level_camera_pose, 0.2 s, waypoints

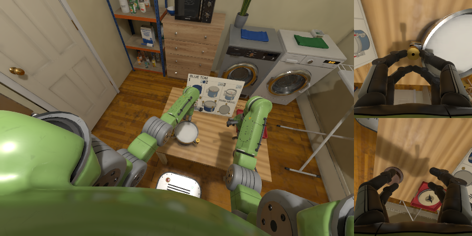R 347 662 300, 0 100 0, -16 0 99, 70, tips 18 -43 146, 18 43 147, -18 43 147, -18 -43 146. L 79 753 454, 0 100 0, -22 0 -97, 20, tips 19 18 146, 18 -18 146, -18 -6 142, -18 6 142. Base. Camera 1622, 0 86 51, 100 0 0
R587665325500600500484500599070t500500500i500500500m500500500r500500500 L520688364500600500478500403020t500500500i500500500m500500500r500500500 B500500500

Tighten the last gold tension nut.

R587666325500600500484500599070t500499500r500501500 L521688365500600500433500426006t500485494i500521492m500507497r500493497
